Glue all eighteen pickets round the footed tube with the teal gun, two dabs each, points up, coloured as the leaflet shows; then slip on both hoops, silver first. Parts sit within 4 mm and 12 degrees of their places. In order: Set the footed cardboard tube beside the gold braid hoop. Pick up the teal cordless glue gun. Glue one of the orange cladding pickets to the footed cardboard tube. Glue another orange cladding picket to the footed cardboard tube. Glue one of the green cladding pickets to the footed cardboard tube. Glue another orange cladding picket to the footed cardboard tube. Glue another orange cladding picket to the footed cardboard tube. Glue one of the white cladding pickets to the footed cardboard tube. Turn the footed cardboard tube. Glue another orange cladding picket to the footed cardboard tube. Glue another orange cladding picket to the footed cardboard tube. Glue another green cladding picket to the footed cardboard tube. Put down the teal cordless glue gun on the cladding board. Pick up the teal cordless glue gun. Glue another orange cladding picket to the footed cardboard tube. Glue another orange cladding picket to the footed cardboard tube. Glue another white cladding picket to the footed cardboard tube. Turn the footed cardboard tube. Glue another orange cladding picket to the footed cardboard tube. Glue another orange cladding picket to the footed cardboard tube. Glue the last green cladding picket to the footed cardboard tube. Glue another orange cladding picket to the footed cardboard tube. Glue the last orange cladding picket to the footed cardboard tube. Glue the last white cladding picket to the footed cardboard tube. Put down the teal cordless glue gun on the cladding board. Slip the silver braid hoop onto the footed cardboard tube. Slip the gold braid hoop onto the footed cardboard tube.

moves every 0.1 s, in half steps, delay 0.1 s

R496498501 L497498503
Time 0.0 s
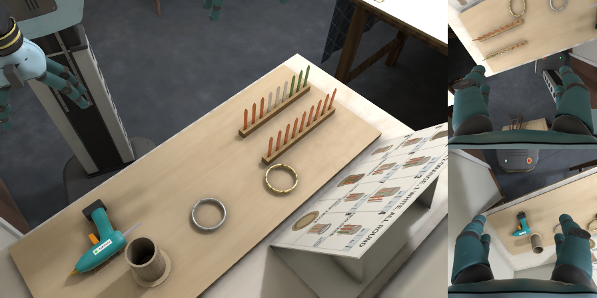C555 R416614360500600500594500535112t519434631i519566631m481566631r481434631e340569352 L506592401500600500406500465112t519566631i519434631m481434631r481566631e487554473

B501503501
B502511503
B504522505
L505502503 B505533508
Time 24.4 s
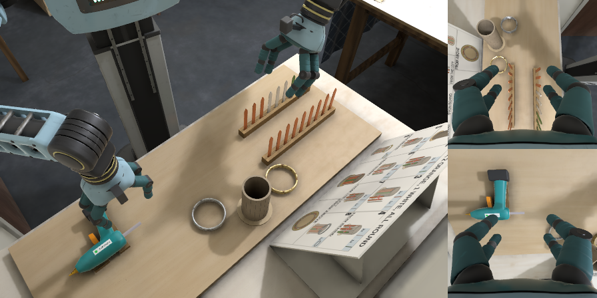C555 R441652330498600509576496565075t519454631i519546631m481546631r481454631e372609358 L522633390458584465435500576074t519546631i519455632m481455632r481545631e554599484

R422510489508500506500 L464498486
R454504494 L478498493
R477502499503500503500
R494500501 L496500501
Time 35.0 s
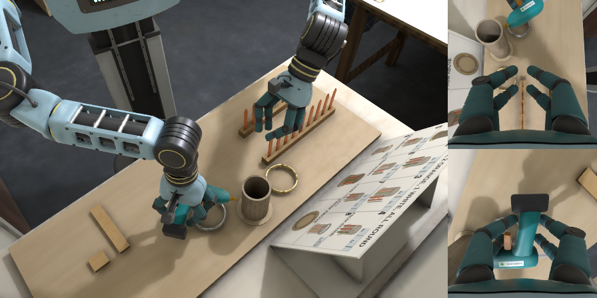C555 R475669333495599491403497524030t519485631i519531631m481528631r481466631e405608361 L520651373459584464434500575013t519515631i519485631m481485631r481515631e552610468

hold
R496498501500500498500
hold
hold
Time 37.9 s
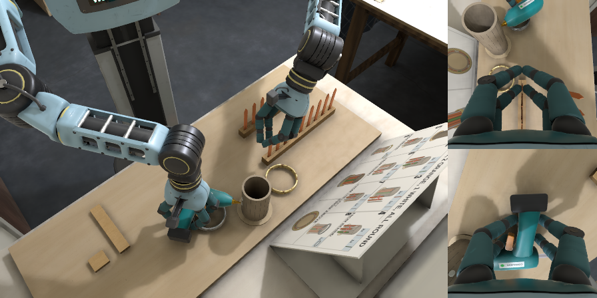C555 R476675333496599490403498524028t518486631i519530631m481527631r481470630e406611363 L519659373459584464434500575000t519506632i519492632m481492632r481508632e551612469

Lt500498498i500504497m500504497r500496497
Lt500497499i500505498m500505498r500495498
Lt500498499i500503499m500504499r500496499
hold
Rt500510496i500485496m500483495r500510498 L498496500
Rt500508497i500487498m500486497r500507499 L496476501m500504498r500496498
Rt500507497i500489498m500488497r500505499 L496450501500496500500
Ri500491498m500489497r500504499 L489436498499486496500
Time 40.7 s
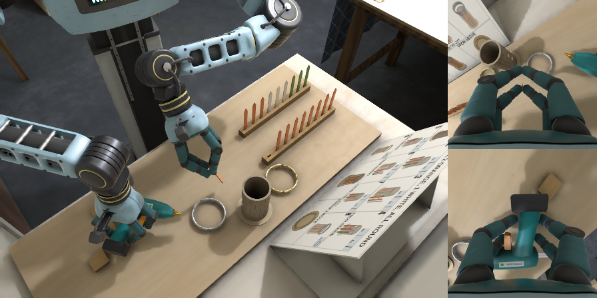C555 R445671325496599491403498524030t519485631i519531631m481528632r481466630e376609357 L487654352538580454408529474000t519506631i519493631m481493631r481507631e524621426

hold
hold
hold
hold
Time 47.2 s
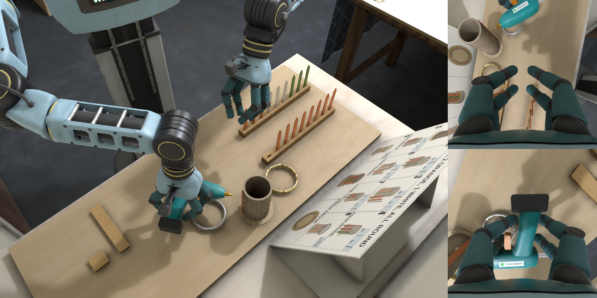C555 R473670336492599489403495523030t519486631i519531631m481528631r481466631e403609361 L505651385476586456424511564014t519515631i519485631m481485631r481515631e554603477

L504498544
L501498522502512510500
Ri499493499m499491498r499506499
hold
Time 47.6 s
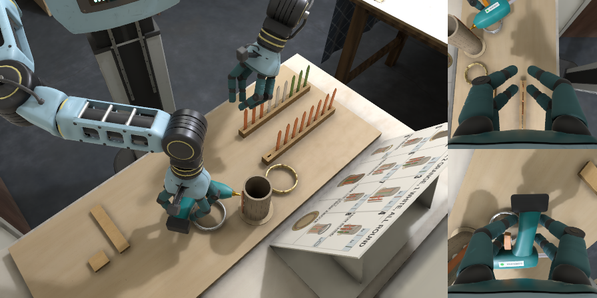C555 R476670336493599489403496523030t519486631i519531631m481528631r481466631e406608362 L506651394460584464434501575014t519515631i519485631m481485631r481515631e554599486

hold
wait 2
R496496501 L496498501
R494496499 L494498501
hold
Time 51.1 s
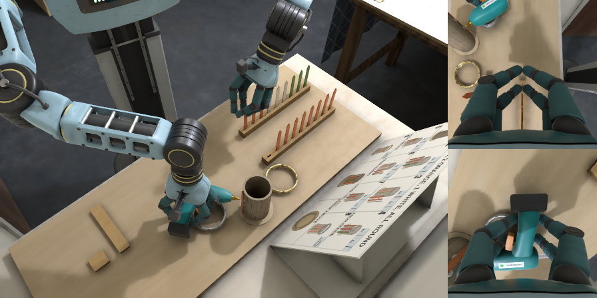C555 R475675336493599489403496523028t519486631i519530631m481527631r481470630e406611363 L505659394459584464435500576000t519507631i519493632m481492632r481508632e554602485

Lt500496497i500508495m500509495r500491495
Lt500499498i500504497m500505497r500495497
Lt500499499r500496498
Li500503499m500504498
hold
Rt500510496i499485497m499484496r499510498 L497494503
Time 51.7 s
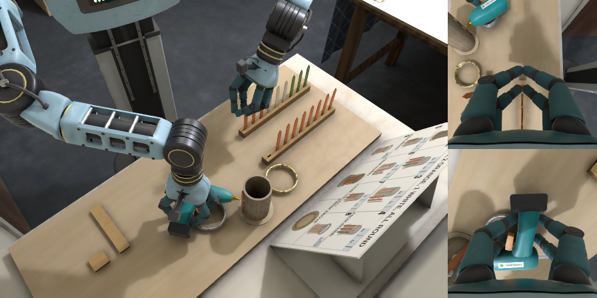C555 R475675336493599489403496523028t519486631i519530631m481527631r481469631e406611363 L505659394459584464435500576000t519507630i519494630m481493631r481507631e554602485

Rt500508496i499488497m499487496r499508498 L497472503i500503499
Rt500507497i499490498m499488497r499506499 L496446499500496500500
Rt500506498i499491498m499490497r499505499 L491434490499484494500
Ri499492499m499491498 L482438477496470491500
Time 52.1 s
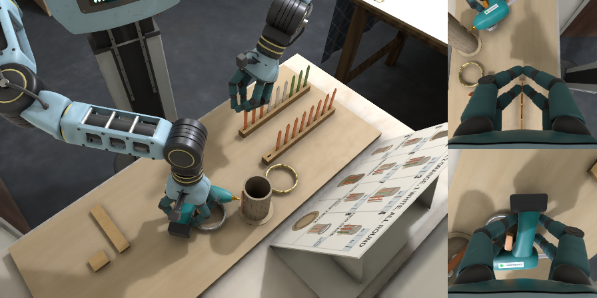C555 R475675336493599489403496523029t519485630i519530631m481527631r481468631e406611363 L505652393461584463432501574000t519507630i519494630m481493631r481507631e554600485

Ri499493498m499491498r499505499 L474462461494462485500
R492498502t500506498i499494499m499492498r499505499 L469486446492458485500
R474498502500502500500t500505499i499494499r499505500 L468504433492456483500e498534410
R449496502i499494499m499492498r499506499 L467512430490456484500e490542402
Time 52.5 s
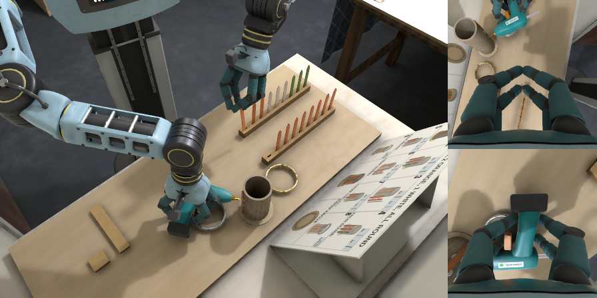C555 R475675336493599488403496523029t519485631i519530631m481527631r481466631e406611363 L502648387475585454419508558000t519507630i519494630m481493631r481507631e554602480

R419492496i499494499m499493498r499506499 L467514428490456484500e479544392
R399486490500502500500 L465514428490456484500
R390482485i499494499m499493498r499506499 L465514428490456484500
R391480482502504500500i499494499r499506499 L467516428492456483500
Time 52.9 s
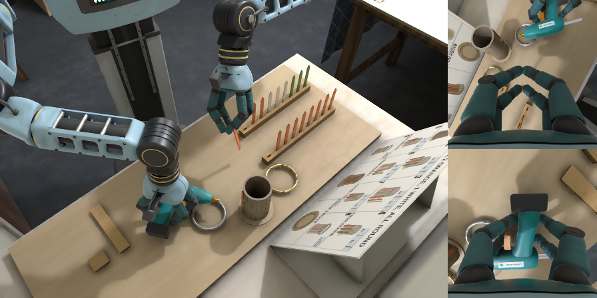C555 R462674335493599488403496524029t519485631i519531631m481528631r481466631e394611359 L497650374496584446408519535000t519507630i519494630m481493631r481507631e551609462

R404482483i499494499m499492499r499506500 L468516432492458485500
R421484486i499494499m499492499r499506500 L471514437492462485500
R451490493 L480510459493474489500
R477494497
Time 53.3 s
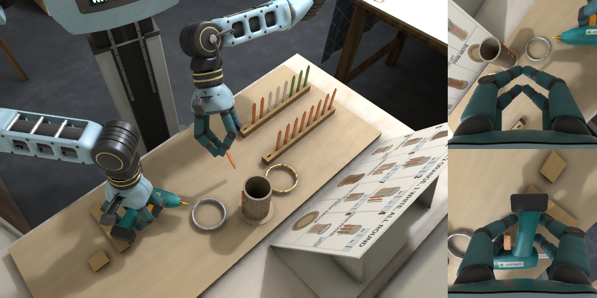C555 R445671332494599488403497526030t519485631i519531631m481528631r481466631e375609357 L492653360518581444405528509000t519507630i519494630m481493631r481507631e540617441

L498502499
hold
hold
R499498502
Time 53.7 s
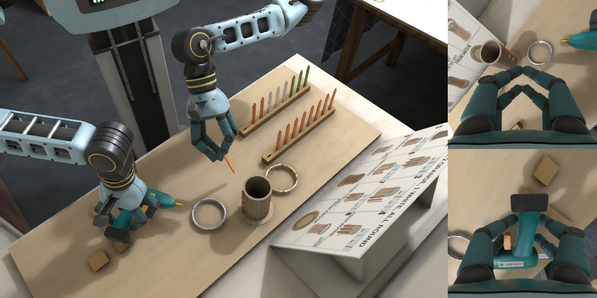C555 R445671332493599489403496526030t519485631i519531631m481528631r481466631e375609357 L492653360520580444405529507000t519507630i519494630m481493631r481507631e539617440

hold
hold
hold
R501498504 L503500503
hold
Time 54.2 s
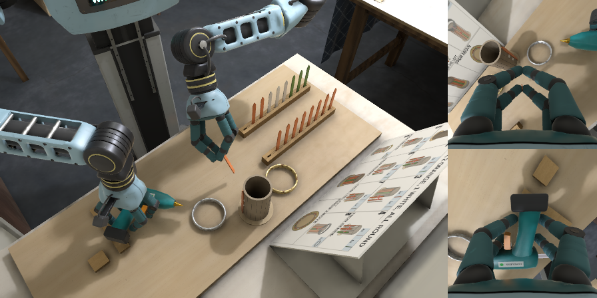C555 R445671332493599489403496526030t519485631i519531631m481528631r481466631e375609357 L492653360520580444405529508000t519507630i519494630m481493631r481507631e539617440

hold
R500498502
hold
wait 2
L504504481
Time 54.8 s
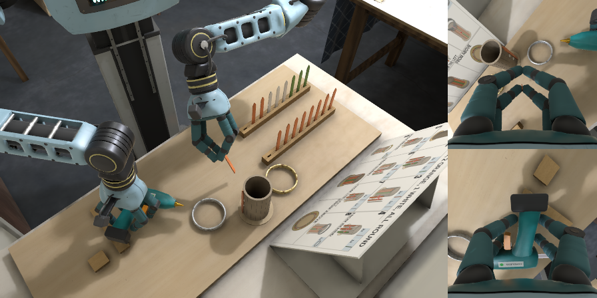C555 R445671332493599489403496526030t519485631i519531631m481528631r481465631e375609357 L492653360520580444405529508000t519507630i519494630m481493631r481507631e539617440

L509510457
L511514434e481496470
L511516424498502500500e475494465
L512514427
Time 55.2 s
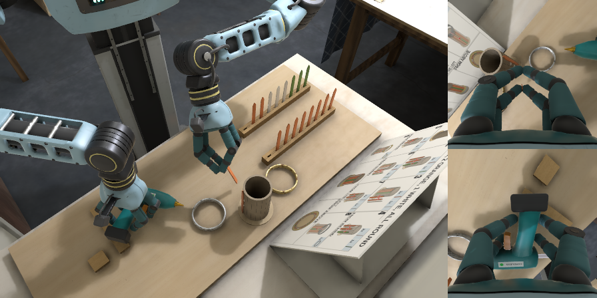C555 R445671332493599489403496526030t519485631i519531631m481528631r481465631e375609357 L494655352520580444405529508000t519507630i519494630m481493631r481507631e538617437

L511512440
L509510459
L506508474
L505506487
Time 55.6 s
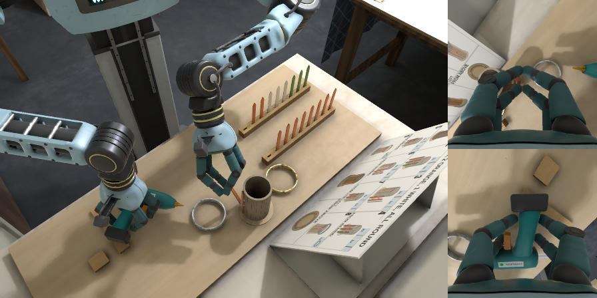C555 R445672332493599489403496526030t519485631i519531631m481528631r481465631e375609357 L495658342520580444405529508000t519507630i519494630m481493631r481507631e534617432

L504506493
L503504497
L502504500500500498500
L499500502500500492500t500502500i500499500m500500499r500500499
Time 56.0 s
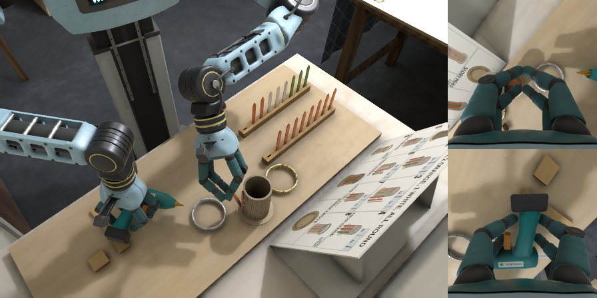C555 R445671332493599489403496526030t519485631i519531631m481528631r481465631e375609357 L496659340520580443405529508000t519507630i519494630m481493631r481507631e533617432

L497498503500500484500t500508501i500492501m500493500r500507500
L495496503498500472500t500512501i500487501m500488500r500512500
L492494502497498460500i500488501r500511501
L492492502495500454500t500506500i500492500
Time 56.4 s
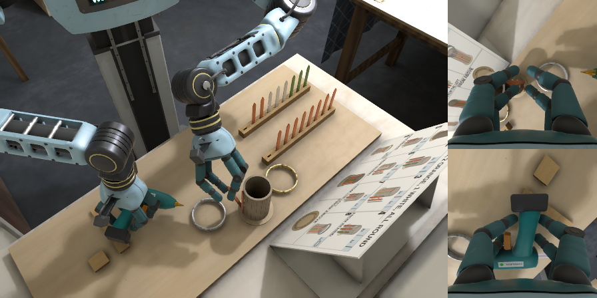C555 R445672332493599489403496526030t519485631i519531631m481528631r481465631e375609357 L496659340528577443409540508015t519516631i519485631m481485631r481515631e531617430

L492492502495500452500e467488464
L495492503495500452500r500502500e468486466
L501490504495498454500
L511490504499498467500
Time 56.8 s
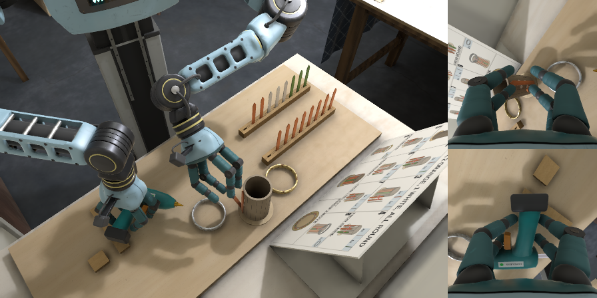C555 R445671332493599489403496526030t519485631i519531631m481528631r481465631e375609357 L495658340549564441423564507024t519520631i519480631m481480631r481520631e526615424

L523490501
L529492500
L529494501
L523496501
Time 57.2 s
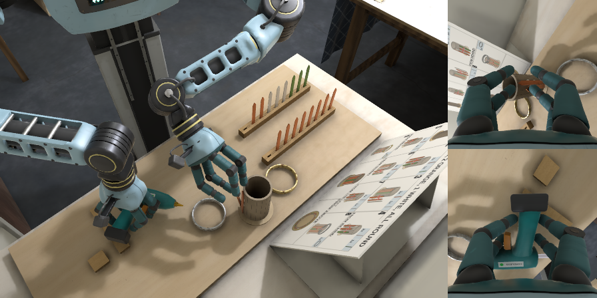C555 R445672332493599489403496526030t519485631i519531631m481528631r481465631e375609357 L500656340556559441431572506024t519520631i519480631m481480631r481520631e525614423

L515498503
L509498502
L507498503
L506498501
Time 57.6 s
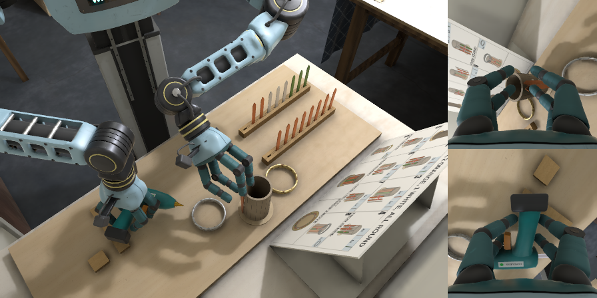C555 R445671332493599489403496526030t519485631i519531631m481528631r481465631e375609357 L502656340556559441431572506024t519520631i519480631m481480631r481520631e527614424

L506500501
hold
hold
L501498504
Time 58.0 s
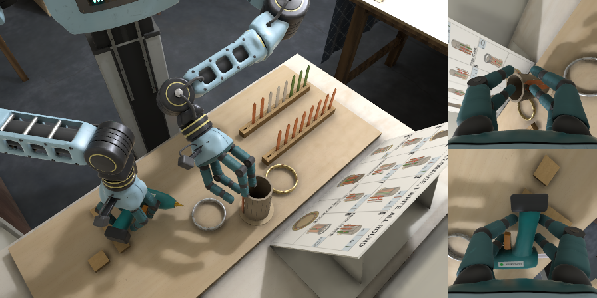C555 R445671332493599489403496526030t519485631i519531631m481528631r481465631e375609357 L503656339556559441431572506024t519520631i519480631m481480631r481520631e527614424

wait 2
L491476512501506506500t500495500i500505500m500504501r500495500
L487458525505514511500
L503458559509520521500t500498500i500502500m500502500r500498500e565476551
L529472590512524526500t500497499i500506498m500506498r500493498e590476588
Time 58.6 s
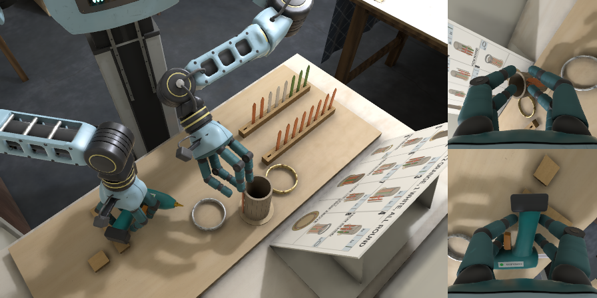C555 R445672332493599489403496526030t519485631i519531631m481528631r481465631e375609357 L501651343548563439427568512016t519516631i519484631m481483631r481517631e532612428

L549488614515528529500t500499500i500501500m500502500r500498500e603478624
L558494624515530529500t500496499i500505498m500506498r500494498e598472648
Rt499505498m500493499 L560498626515530529500t500495499i500507498m500507498r500493498
R503496505 L560500626517530529500t500501501i500499501m500498501r500502501
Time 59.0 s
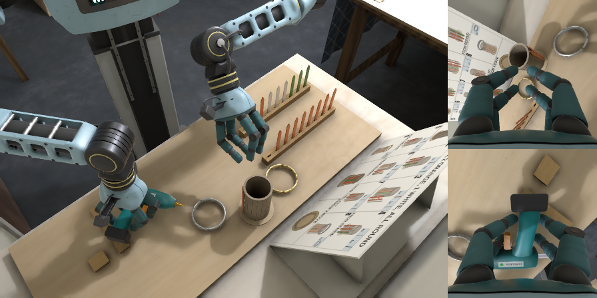C555 R445671332493599489403496526030t519485631i519531631m481528631r481465631e375609357 L509650360529573438421555528010t519513630i519487630m481488630r481512630e545609444

R520494516498506500500 L558500624517530531500r500504501
R546490530498510500500 L558500624517530531500t500503501
R575486550498516500500 L559498624515528531500
R596482562498520499500 L559498624515528531500m500499500
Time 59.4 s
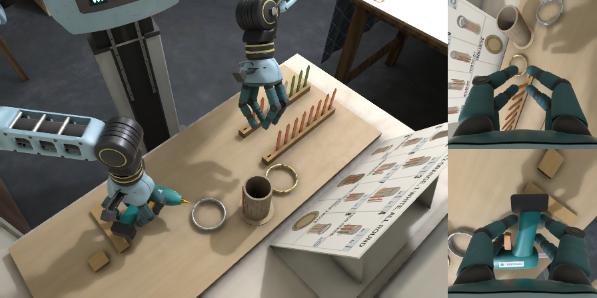C555 R450671335492599488405496529029t519486631i519531631m481528631r481466631e378609357 L518650381505582443420537547013t519515631i519486631m481485631r481514631e555601475

R608482565498522499500 L559500624515528531500
R608482559498520499500 L559500620515530531500
R594486534498514499500 L560498617515530531500
R574492508 L558498616515530529500
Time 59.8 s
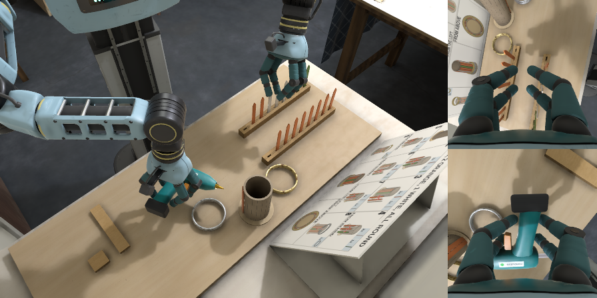C555 R468668345490599488409496541029t519486631i519531631m481528631r481466631e395610359 L528651403481586452424518563014t519515631i519485631m481485631r481515631e550590501

R542496494 L551496603513526528500
L540498585509522522500e476492538
L522498552508514515500
L508498527
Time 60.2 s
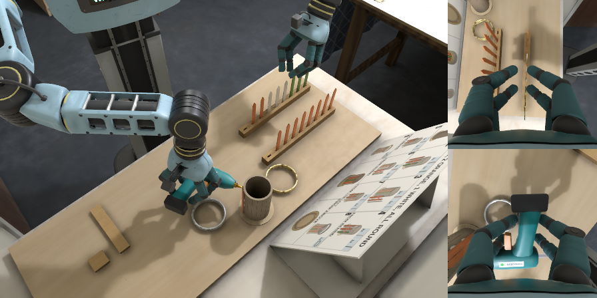C555 R476668345490599488410496543029t519486631i519531631m481528631r481466631e405609362 L537651420461584462433503574014t519515631i519485631m481485631r481515631e544584513

L500498508503502503500
R498498500
hold
Rt500506498i500491499m500490498r500508499
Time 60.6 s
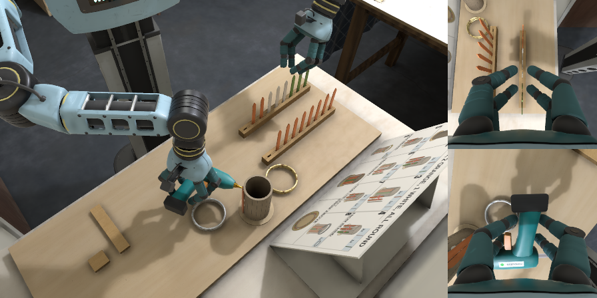C555 R476668345491599488410497543029t519486631i519531631m481528631r481466631e405609362 L537651422459584464434500575014t519515631i519485631m481485631r481515631e543585514

Rt500510496i500485497m500483495r500515497
Rt500511495i500482496m500481494r500517496
hold
Rt500511495r500513497
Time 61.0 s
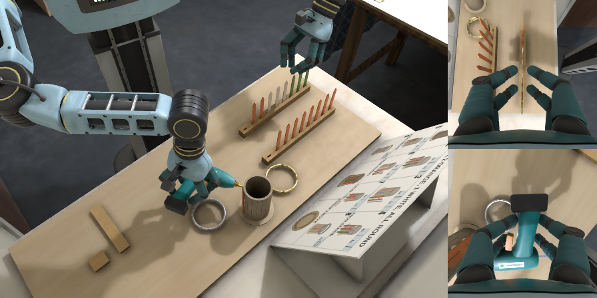C555 R476668345491599488410497543028t519486630i519530631m481527631r481470630e405609362 L537651422459584464434500575014t519515631i519485631m481485631r481515631e543585514

Rt500511496r500511498
hold
hold
hold
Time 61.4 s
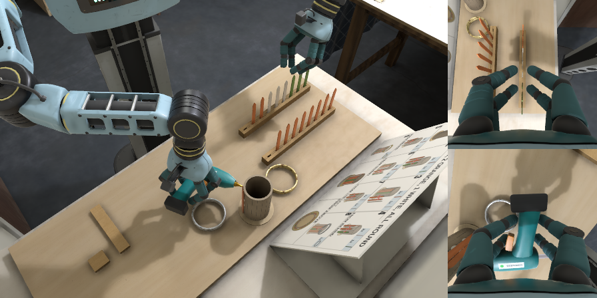C555 R476668345491599488410497543028t519485630i519530631m481527631r481470630e405609362 L537651422459584464434500575014t519515631i519485631m481485631r481515631e543585514

hold
R496498499
hold
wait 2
Rt500510496i500485497m500484496r500510498 L499508502
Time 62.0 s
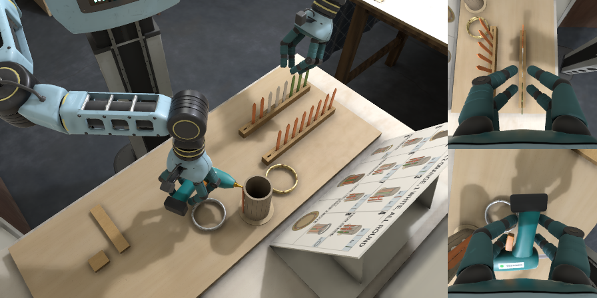C555 R476668345491599488410497543028t519485630i519530631m481527631r481470630e405609362 L537651422459584464434500575014t519515631i519485631m481485631r481515631e543585514

Rt500509497i500488498m500487497r500507499 L499520502
Rt500507497i500490498m500489497r500505499 L496532501
R498500500t500507498i500491499m500490498r500504500 L496536501
R498520500t500506498i500492499m500491498 L496532501
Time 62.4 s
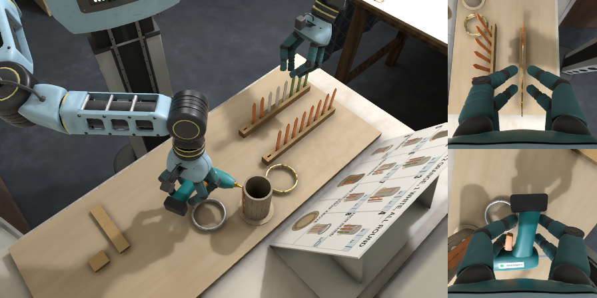C555 R476668345491599488410497543029t519485630i519530631m481527631r481468631e405609362 L537655422458584464434500575014t519515631i519485631m481485631r481515631e544585513

R496540501i500493499m500492498 L497526503
R497538503t499506498r500506499
Rt499505498i500494499m500492498 L496506501
Rr500506499
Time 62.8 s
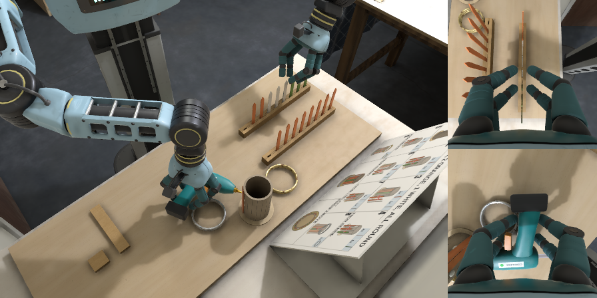C555 R476673345491599488410497543029t519485631i519530631m481527631r481467631e405611363 L537659422458584464434500575014t519515631i519485631m481485631r481515631e544586512

R496498501m500492498r500505499
hold
Rt500505499m500493498
hold
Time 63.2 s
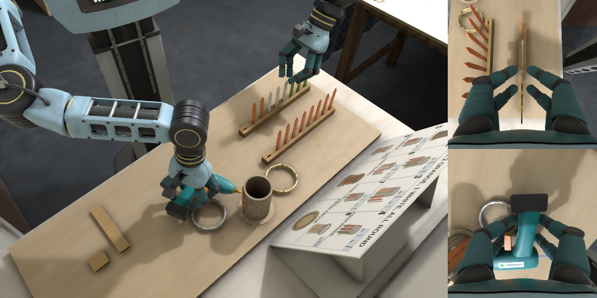C555 R476674345491599488410497543029t518485630i519531631m481528631r481466631e405612363 L537659422459584464434500575014t519515631i519485631m481485631r481515631e545586512

hold
Rm500493499 L496498499
hold
hold
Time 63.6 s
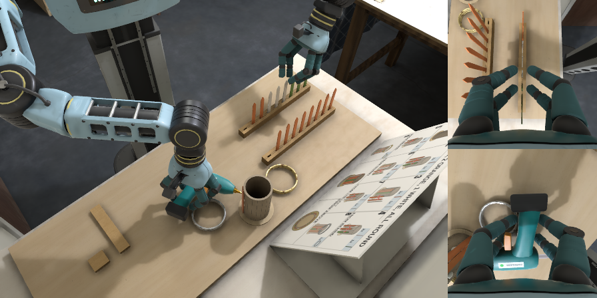C555 R476674345491599488410497543030t519485631i519531631m481528631r481466631e405612363 L537659421459584464434500575014t519515631i519485631m481485631r481515631e545586512

hold
Rt500506498i500492499m500490498r500507499 Lt500495500i500505500m500505500r500496500
Rt500510496i500485497m500484496r500514498
Rt500512495i500483496m500482495r500516497 Lt500495500i500505500m500505500r500496500
Lt500495500i500505500m500505500r500496500
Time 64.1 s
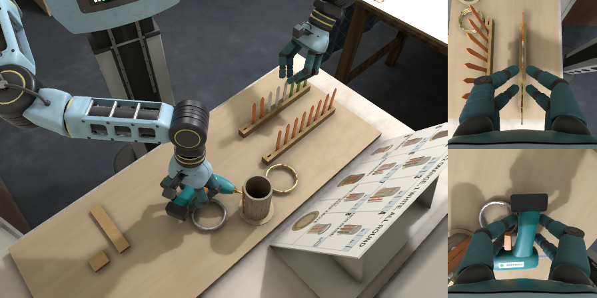C555 R476674345491599488410497543029t519486631i519530631m481527631r481468631e405612363 L537659421459584464434500575006t519511631i519489631m481488631r481512631e545586512

Ri500483496m500482495 Lt500495500i500505500m500505500r500496500
Rr500512498 Lt500495500i500505500m500505500r500496500
Lm500504500r500496500
Lt500498499i500503498m500503499r500498499
